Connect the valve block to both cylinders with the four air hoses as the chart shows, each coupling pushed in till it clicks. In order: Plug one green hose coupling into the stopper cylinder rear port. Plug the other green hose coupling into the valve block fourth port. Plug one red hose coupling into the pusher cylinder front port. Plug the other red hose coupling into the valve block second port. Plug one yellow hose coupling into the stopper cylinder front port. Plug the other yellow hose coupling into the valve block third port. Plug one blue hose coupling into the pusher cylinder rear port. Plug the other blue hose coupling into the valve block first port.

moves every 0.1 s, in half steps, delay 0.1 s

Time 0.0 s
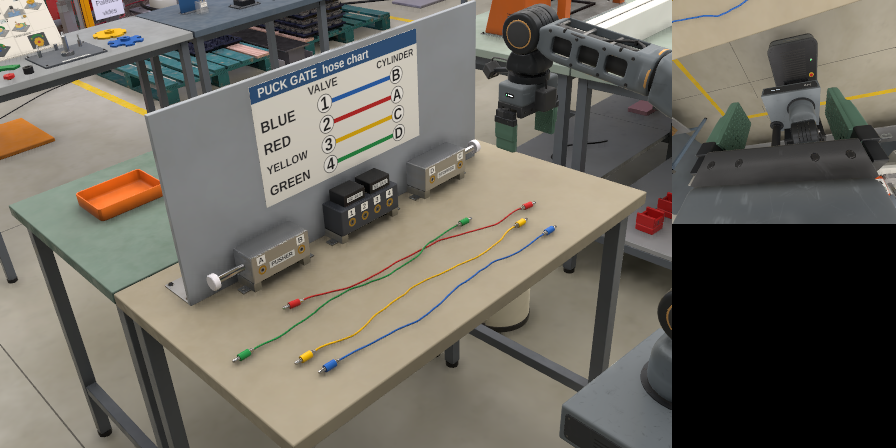C530 R572641550500600500579499562094e626614491

hold
B504500500
B514500501
B528500503
B542500504
B553500505
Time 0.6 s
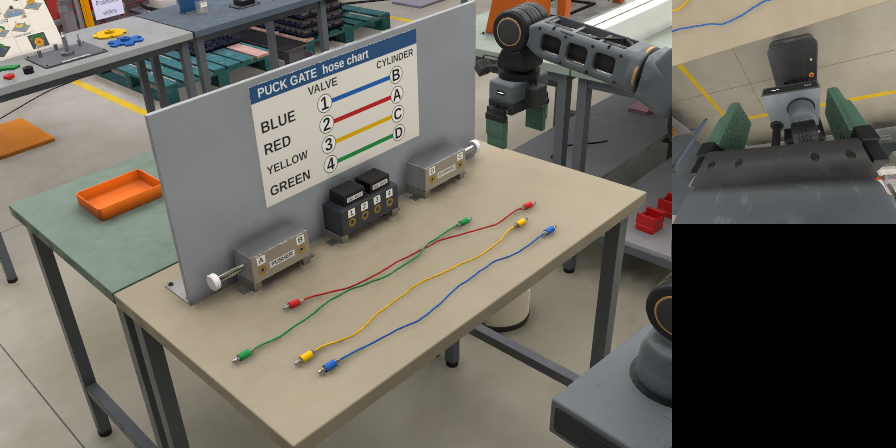C530 R565641558500600501578499562094e620614499

B560500506
B563500506
B563501507
B559501506
B551500504
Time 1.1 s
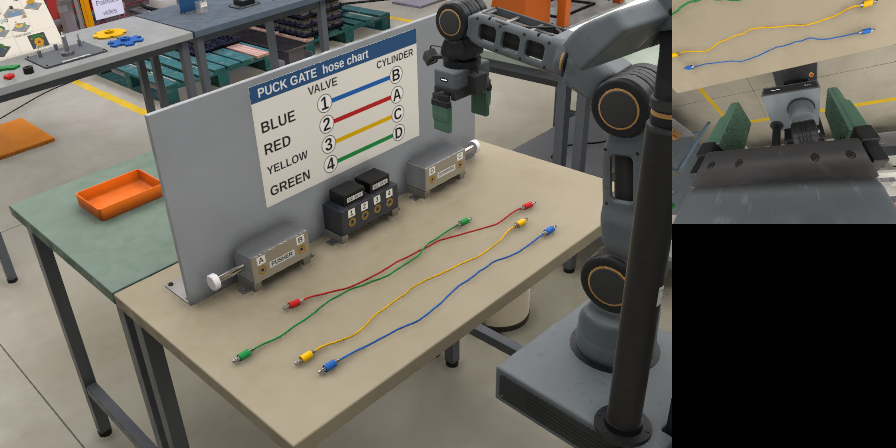C530 R545642579500600500577499564094e604614519

B540500501
B526500502
B513500502
hold
hold
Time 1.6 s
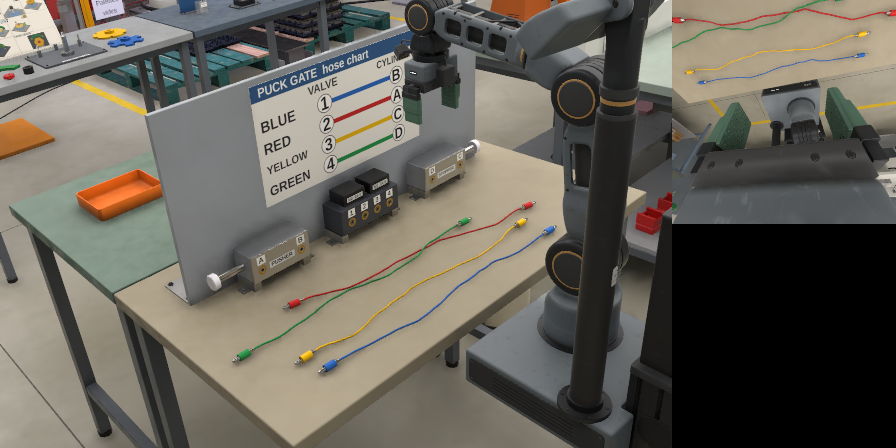C530 R534642590501600500577499564094e592614533

hold
hold
hold
hold
R502510506500506500460
R506522511501514502460
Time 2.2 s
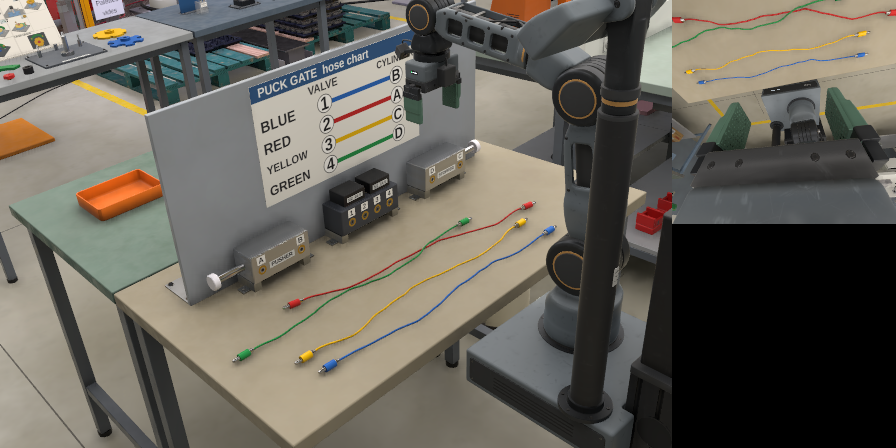C530 R535642590500600500577499564094e592614533

R509534518503526501460
R512542526503534501500
R514554531503536501460
R517562534503538503460
R518566536505538502460
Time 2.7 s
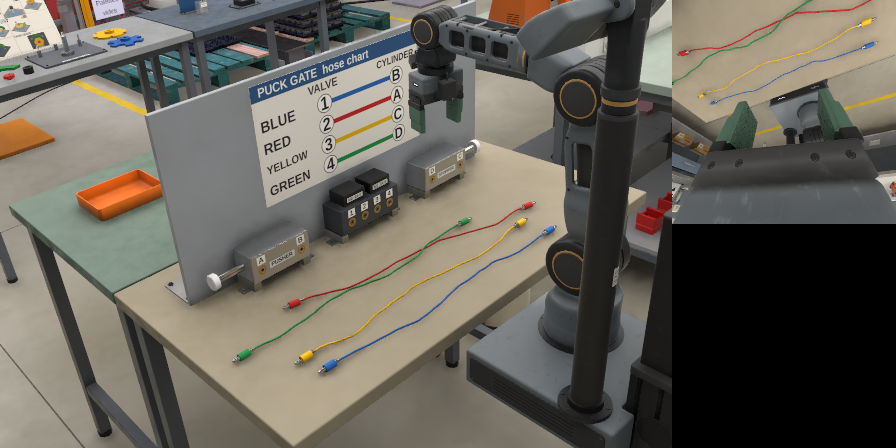C530 R537651595500600502589500545072e592614532

R519568538504538500465
R519570538504538500500
R519568538504540500500
R520566535504538500500
R519568538504538500500
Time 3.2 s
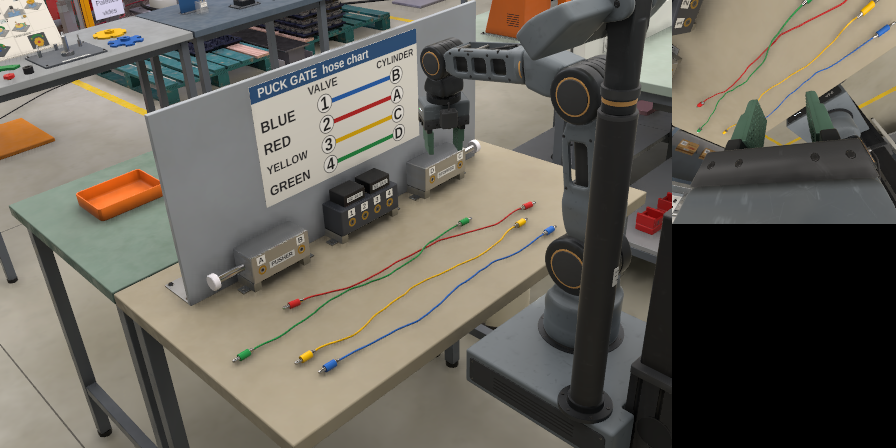C530 R542669605500600506599500511046e591614534

R519570538504538500500
R519568538504538499500
R520568535504538499500
R518568536504538499500
R518568536504538499500
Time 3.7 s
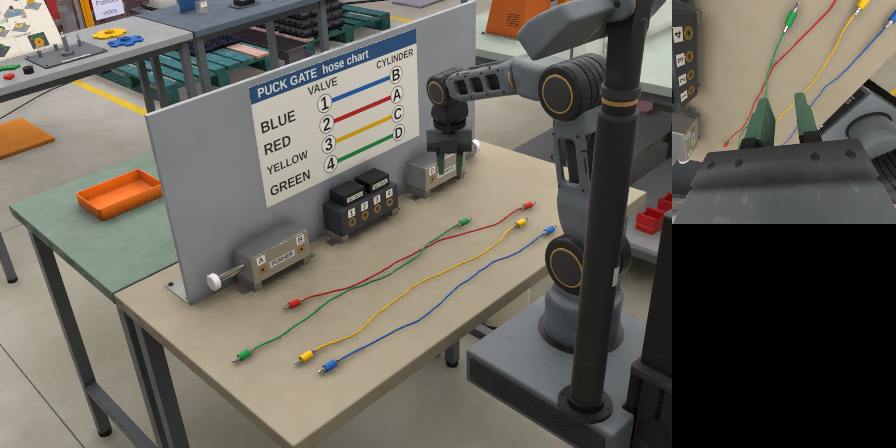C530 R547687615503600508597499476028e588616541

R519568538506538498500
R520566535506538498500
R519564533504538499500
R516556530504538499500
R514550527504538499500
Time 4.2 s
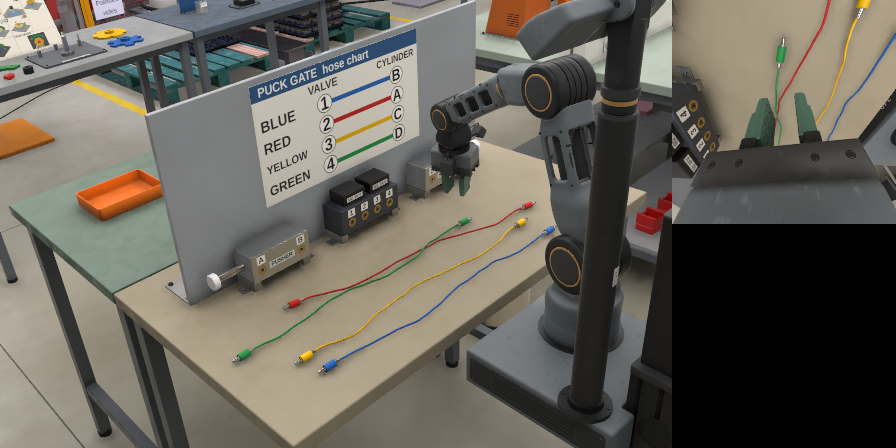C530 R551705624507599510583499444028e583619552

R511540519503538497500
R510532515503536497500
R506522511503528497500
R505514507502520499500
R501506504
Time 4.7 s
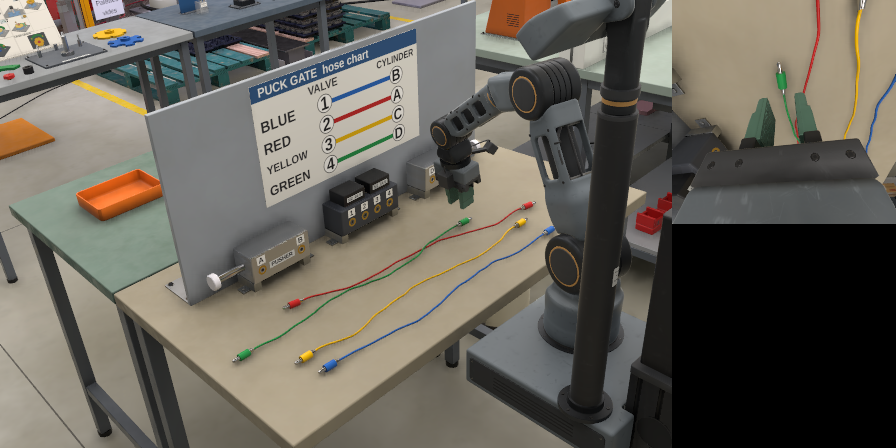C530 R554715629513599509561500421028e580622560

hold
hold
R497514499
R495532498
R492546496
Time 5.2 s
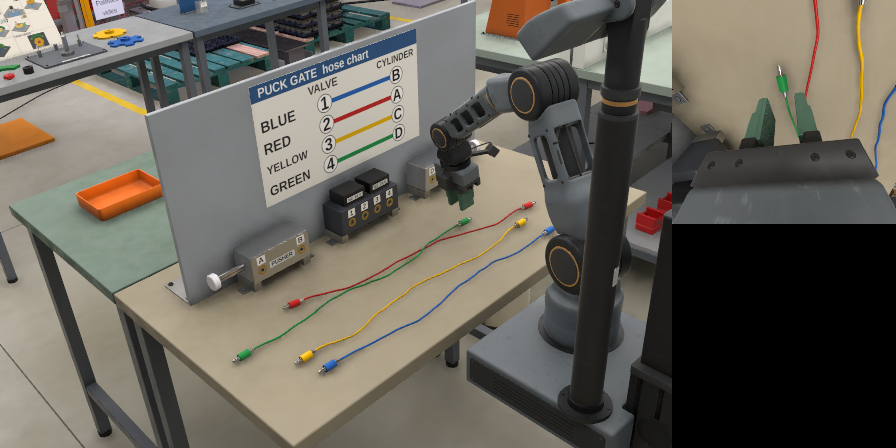C530 R554717630513599509558500418028e579623561

R493550498500498500500
R497548497
R499538498500496500500
R500526500
R500516500
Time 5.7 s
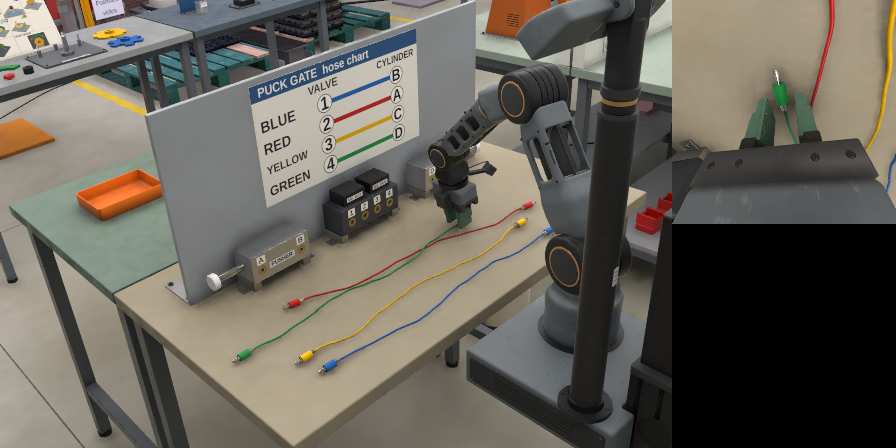C530 R553728629513599509559500419028e576627566

R500508500
R500502500
hold
R500502500500500500472
hold
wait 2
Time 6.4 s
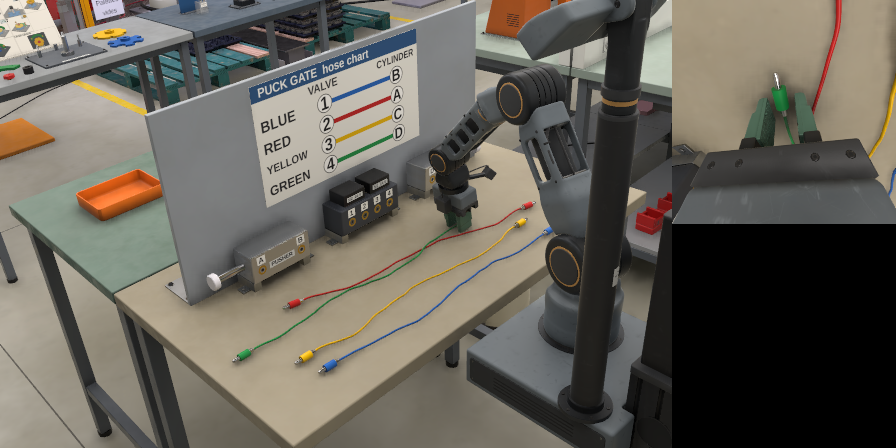C530 R553730629513599510560500420028e576627567

hold
hold
hold
hold
hold
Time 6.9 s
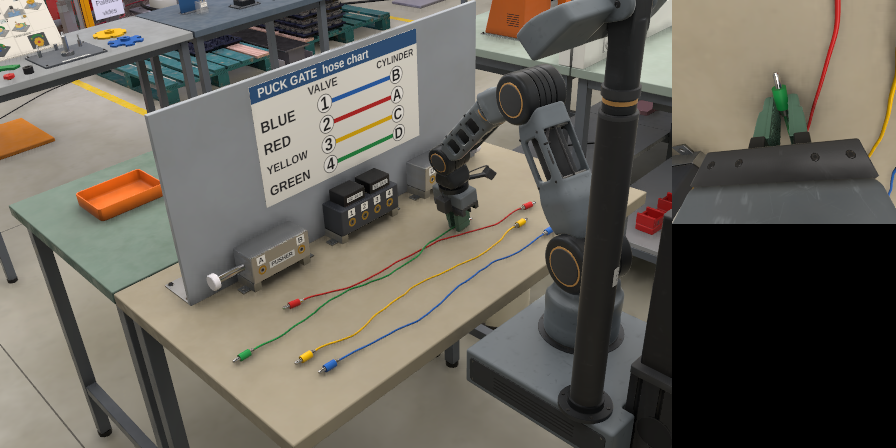C530 R553730629513599510560500420013e576627567

hold
R500498500
R501492502
R501486502500494500500
R498482501500486500500
R499482503500476500500
R500482504500466500500
